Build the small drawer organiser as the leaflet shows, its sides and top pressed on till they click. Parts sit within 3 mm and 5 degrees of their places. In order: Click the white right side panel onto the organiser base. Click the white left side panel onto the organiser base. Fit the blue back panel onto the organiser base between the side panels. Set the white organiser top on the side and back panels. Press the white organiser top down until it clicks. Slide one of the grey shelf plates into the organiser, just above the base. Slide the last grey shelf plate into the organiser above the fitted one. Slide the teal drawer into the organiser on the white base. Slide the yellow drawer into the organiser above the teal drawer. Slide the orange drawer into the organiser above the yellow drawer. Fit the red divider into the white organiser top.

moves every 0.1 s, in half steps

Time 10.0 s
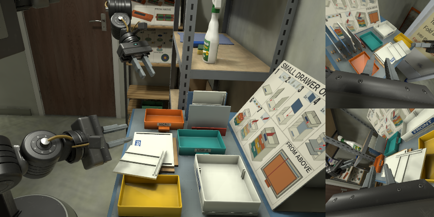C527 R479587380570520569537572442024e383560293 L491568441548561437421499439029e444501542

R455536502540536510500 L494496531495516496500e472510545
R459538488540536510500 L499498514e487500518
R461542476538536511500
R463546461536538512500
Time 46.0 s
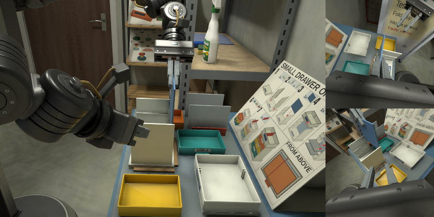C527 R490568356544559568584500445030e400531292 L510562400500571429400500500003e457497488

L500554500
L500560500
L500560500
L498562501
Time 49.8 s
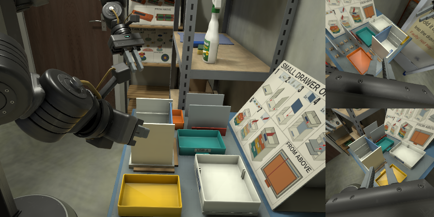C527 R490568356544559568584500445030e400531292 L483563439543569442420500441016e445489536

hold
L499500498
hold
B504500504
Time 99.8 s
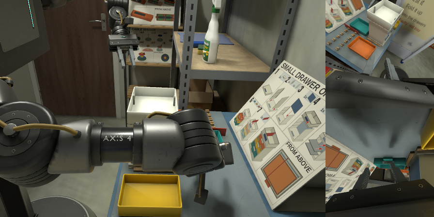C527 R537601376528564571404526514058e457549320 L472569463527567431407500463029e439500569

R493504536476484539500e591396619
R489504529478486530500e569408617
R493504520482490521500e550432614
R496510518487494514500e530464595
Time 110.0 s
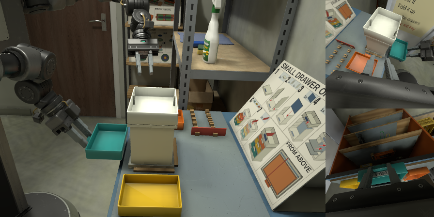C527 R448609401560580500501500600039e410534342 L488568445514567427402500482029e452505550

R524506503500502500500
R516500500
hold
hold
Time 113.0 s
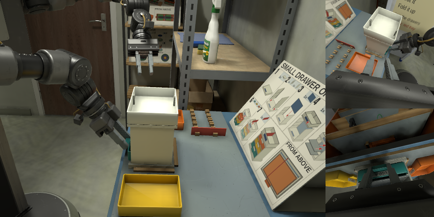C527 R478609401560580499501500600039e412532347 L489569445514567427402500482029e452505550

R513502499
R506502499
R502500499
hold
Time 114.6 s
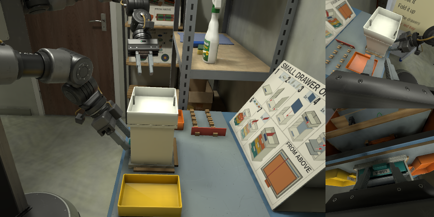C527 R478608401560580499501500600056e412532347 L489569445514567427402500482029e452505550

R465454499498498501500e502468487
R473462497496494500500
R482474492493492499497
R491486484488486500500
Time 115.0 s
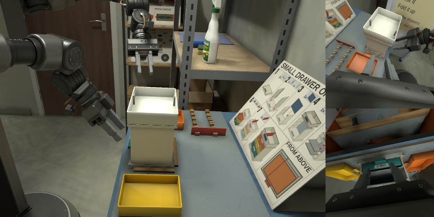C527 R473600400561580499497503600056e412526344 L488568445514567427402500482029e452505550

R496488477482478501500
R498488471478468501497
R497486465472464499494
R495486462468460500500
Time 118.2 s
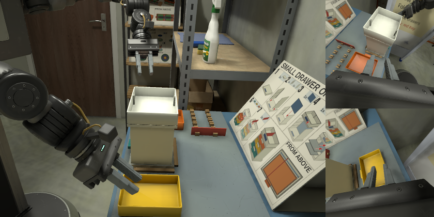C527 R491596343570571500490510401021e398511314 L488569445514567427402500482029e452506550

R515506485481480499500e503512501
R514516492488486500500e504520503
R516528496493492499500e502536503
R517532497
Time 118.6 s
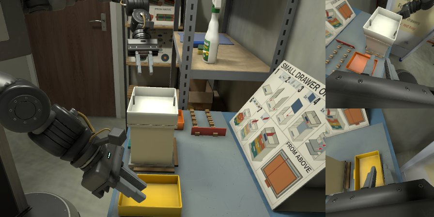C527 R494599341571571501501500400021e398516314 L488568445514567427402500482029e452505550

R513530499
R507518501
hold
R500500500
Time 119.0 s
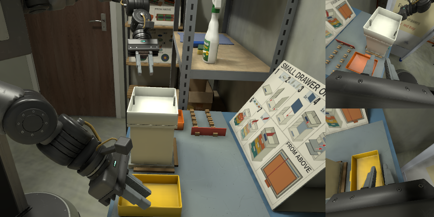C527 R496603340571571501501500400021e399520316 L489569445514567427402500482029e452505550

hold
hold
R506512499
R513526499
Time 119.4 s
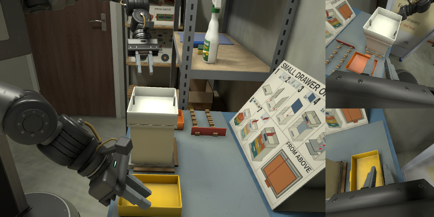C527 R497604340571571501501500400021e400520317 L488568445514567427402500482029e452505550

R517536502
R519536501
R513530499
R507516501499500498500
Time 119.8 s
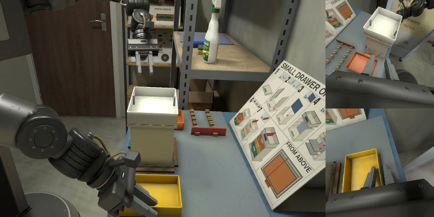C527 R500612340571571501501500400021e402527321 L489569445514567427402500482029e452505550

R503506501
hold
hold
R500500500500500500479
hold
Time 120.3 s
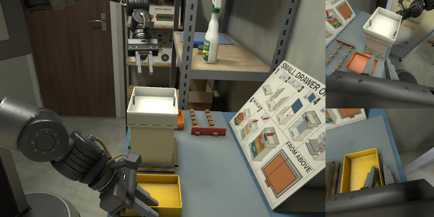C527 R501612341571570500501499400021e402528322 L488569445514567427402500482029e452505550

hold
hold
hold
hold
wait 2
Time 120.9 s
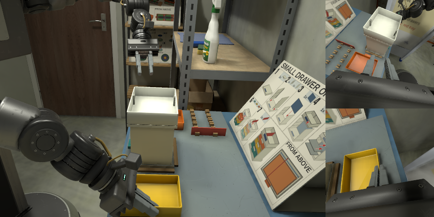C527 R501612341571570500501500400002e402528322 L488569445514567427402500482029e452505550

R499484498 L490502490502500499504
R497468499 L477506479504502500513
R491458500497500499500 L457510460509504500500
R480460502495502498500 L441514443513504499506e541476445
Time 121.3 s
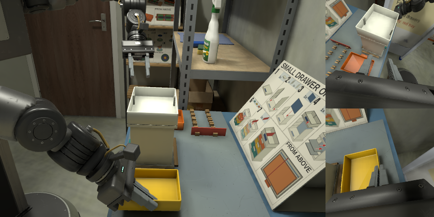C527 R499606341571570499501498400002e401524320 L482570439513570430401501483048e455504547

R458462503489504497500 L427516431516506500500e552466425
R436468504489506497500 L422518425517506502505e558462406
R413466512496502500500 L420520421516506505500e560466385
R400464521505498504500 L419520419515506506504e555470376
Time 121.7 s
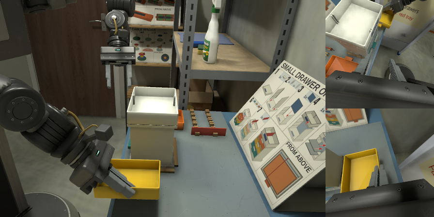C527 R485599343572569494499493400002e397515313 L467574424509578438401501488057e466497528

R393462534513494507500 L419518419514506504500e547470362
R395468546518490508500e455462452 L421518423514504504500e536470354
R401470561515490506500e470468471 L426518424514504504500e524470349
R411474570505492502500e492474493 L432518430513504502500e511472355
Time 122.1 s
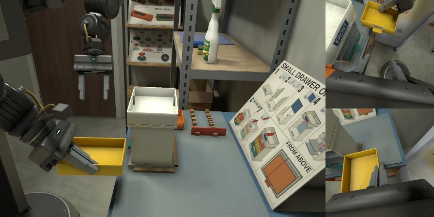C527 R464592353570572505504502400002e388507303 L451578408505584446400499491057e474491498

R420478574499494498500e509480511 L448514447512504500500
R430480571496496497500e523482526 L465512462
R448486554e525484529 L484516475
R468492536499498498500e520486523 L493520483502500499500
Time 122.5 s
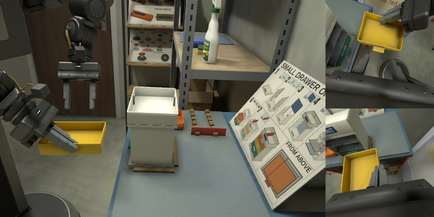C527 R451588365571570505507500400002e391503307 L444582400504586450400500492057e474489479

R485496518e511492512 L500514491
Re505498504
R498500501
hold
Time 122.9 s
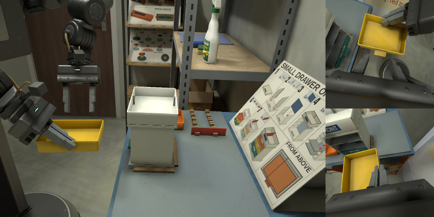C527 R450588366571570505507500400002e393502308 L444583399504587450400500492057e474490476

hold
hold
L501510493
L499520487498502501500
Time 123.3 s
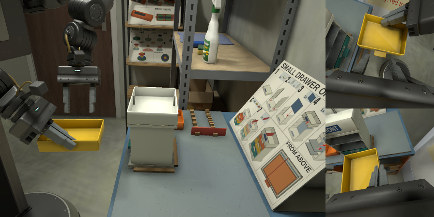C527 R450588367571570505508500400002e393502308 L444584398504587450400500492057e474490476

L500528479
R500500500 L503530480
L501524486
L500514491
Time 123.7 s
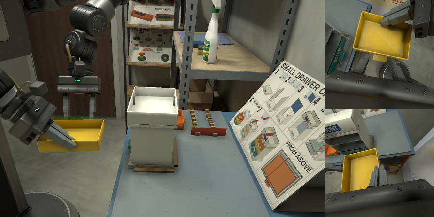C527 R450588367571570506508500400002e393503308 L444589395503586450400500493057e475497473

L498504497
hold
hold
L500500500500500500460
L500500500500500500460
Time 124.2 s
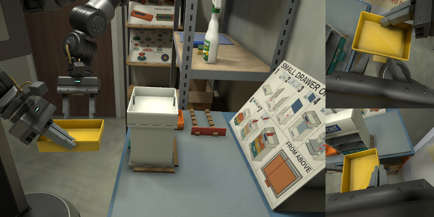C527 R450588367571570506508500400002e393503308 L444590394503586450400500493057e475497472

L500500500500500500460
hold
L500500500500500500460
L500500500500500500490
L500500500501500502490
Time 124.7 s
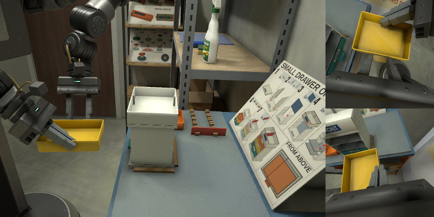C527 R450588367571570506508500400002e393503308 L444590394503586450400500493039e475497472

L500500500501500502490
hold
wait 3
R500500500500500500518
hold
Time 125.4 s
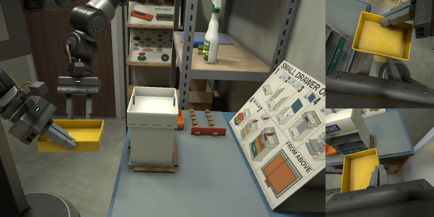C527 R450588367571571506508500400002e393502308 L444590394503586450400499493039e475497472

hold
hold
hold
hold
R498486501
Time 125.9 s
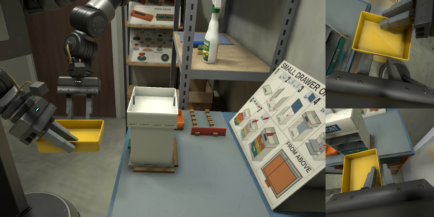C527 R450588367571571506507500400020e393502308 L444590394503587450400499493039e475497472

R498468501
R501444502
R500432500 L498498501499498498500
R503438498500496500500 L498500501499494498500
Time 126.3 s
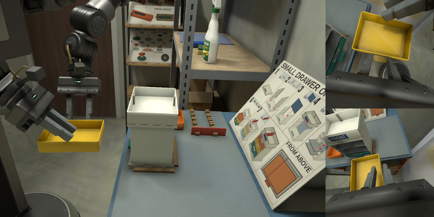C527 R450578367571570506508500400020e392493310 L445590394503586450400500493039e475497472

R509454495500494500505 L497502502498490501500
R519474489502486499500 L496504500498480501500
R531484485503478496509 L496504500497470499500
R543490478505470493500e448540440 L496506500497458499500
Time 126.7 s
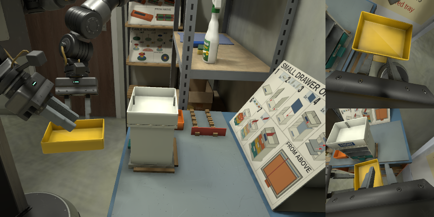C527 R454572365570570513517501401029e385492303 L444590395510586450402499479039e474497468

R553490473507462492500 L495508503496452500500
R562488468505454488500 L495510507497448502500
R566488466506452485500 L496512509498446501500e450466386
R556490469504458486500 L499512510498444501500
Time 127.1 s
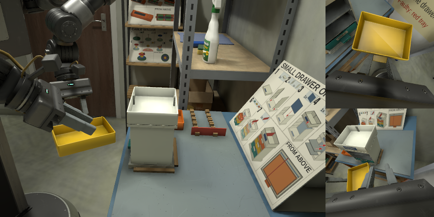C527 R466569359568564536545502411029e376500294 L443593396527585454416497446039e468493450

R546490472504466486500 L497512511497444499500
R531492481501476490500 L498512513497444499500e434498393
R519496489501486493500 L500512512500444500500e444510415
R510498497501494497500 L504512511501444502500
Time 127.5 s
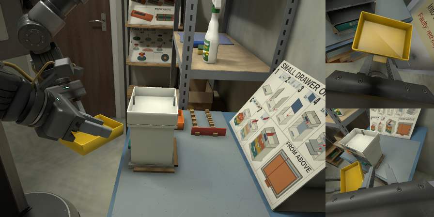C527 R473568355564559549561499421029e376504294 L443595398542584467444496417039e455492429

L508510514503444501500
L511508512505446502500
L510508510505450502500
L509508509505458502500
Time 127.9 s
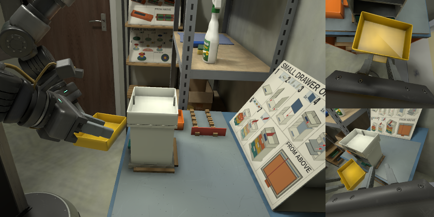C527 R473568355564559550562500421029e376504294 L445597400550586487480498402039e448492420

L508506507505468502500
L512504505504478503500
L515502503501486502500
L524502503500494500500
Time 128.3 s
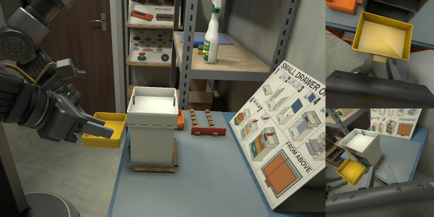C527 R473568355564559550562500421029e376504294 L447598401550587499498500400039e448493420

L528502501
L521500500
hold
hold
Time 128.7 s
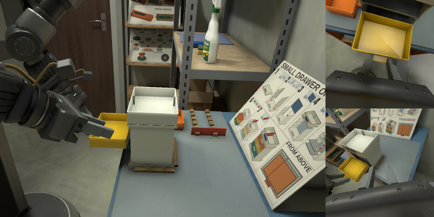C527 R474568355564559550562500421029e376504294 L451599401550586499498500400039e450494423

hold
hold
hold
L504498500
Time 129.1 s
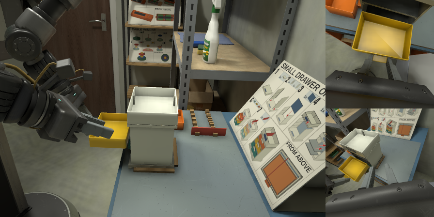C527 R473568355564559550562500421029e376504294 L451599401550586499498500400039e450494423

L509498500
L512498500
L512498500
L512498500
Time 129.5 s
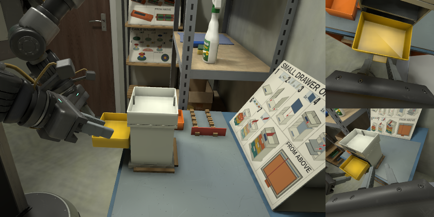C527 R473568355564559550562500421029e376504294 L453598401550586499498500400039e451493424

L512498500e498494501
L512500500
L509500500
L504500500
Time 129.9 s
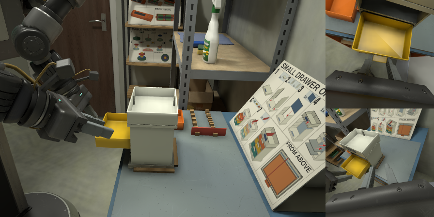C527 R473568355564559550562500421029e376504294 L456598401550586499498500400039e452492425

hold
hold
hold
L512498500
L525498500
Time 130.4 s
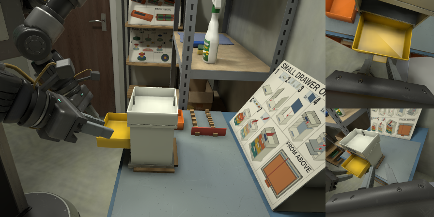C527 R473568355564559550562500421029e376504294 L457598401550586499498500400039e452492426

L541500500
L550500500
L553500500
L555498499
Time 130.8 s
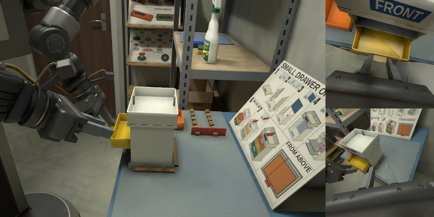C527 R473568355564559550562500421029e376504294 L467598401550587499498500400039e457493431

L555498499
L553500500e521506530
L544500501e524518530
L534500499e518516524
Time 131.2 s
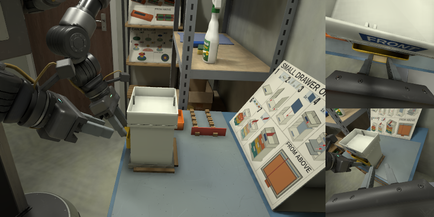C527 R473568355564559550562500421029e376504294 L477598401550587499498500400039e462494438

L523502501e510510515
L514502501e506508506
hold
L502500499
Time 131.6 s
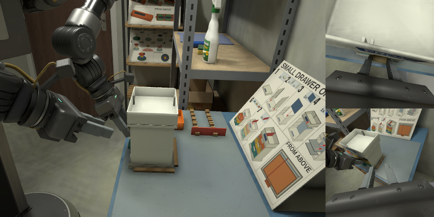C527 R473568355564559550562500421029e376504294 L480599401551586499498500400039e463496440

hold
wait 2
L500500500500500500517
hold
hold
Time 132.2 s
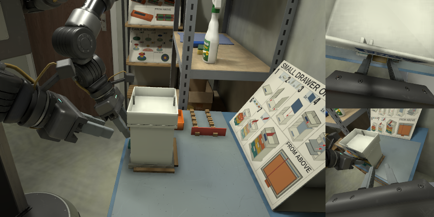C527 R473568355564559550562500421029e376504294 L480599401551586499498500400053e463496440

hold
hold
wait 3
L492488502
L485474502
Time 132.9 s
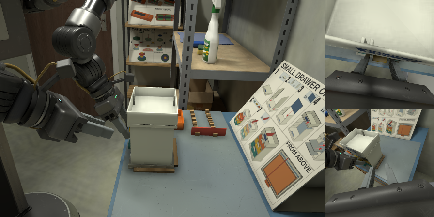C527 R473568355564559550562500421029e376504294 L480598401551586499498500400056e463495440

L475458500500502500500
L470450500500502500497
L474460507500506500500
L484476513500510500497
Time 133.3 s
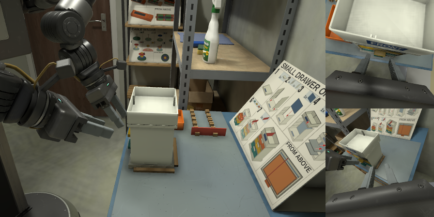C527 R473568355564559550562500421029e376504294 L474589401551586498496500400053e462488440

L495490523499520498500
L498496533496528497492
L498500547495538496500
L498500554494544497493
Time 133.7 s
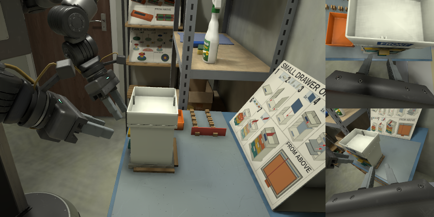C527 R473568355564559550562500421029e376504294 L474588408551585486477498403042e466486450

L499500560493550495500e551532641
L504502562493552495492e552562684
L512504562492550493500e536576709
L515506560491548491495
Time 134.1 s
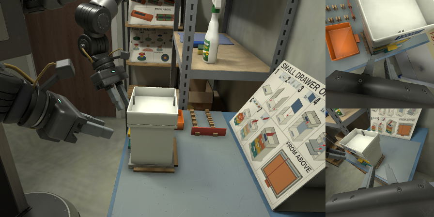C527 R473568355564559550562500421029e376504293 L474588420545582465444495417027e476496485

L516506558491548491500
L519508556491548491500
L524508555491550491500
L527512553491552491500
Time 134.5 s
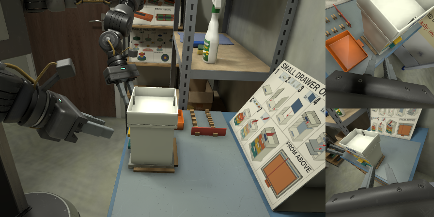C527 R473568355564559550562500421029e376504294 L478590432534577447419495441022e468511527

L530516550492554493500
L533520551492556493497
L532518549493552492500
L527518545494546494500
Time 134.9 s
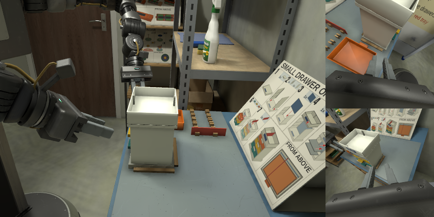C527 R473568355564559550562500421029e376504294 L485594443515573433403498476019e458516544

L521516538495540496500
L518514529496530497500
L512518514499520498500
L507526501499512498500e515504482
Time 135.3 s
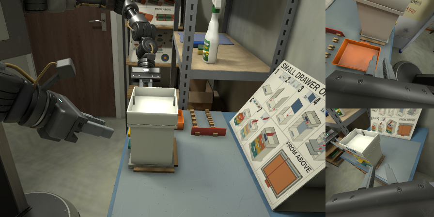C527 R473568355564559550562500421029e376504294 L488597449501571429400500498019e457517544

L502532492499506498500
L501532486
L500524488
hold
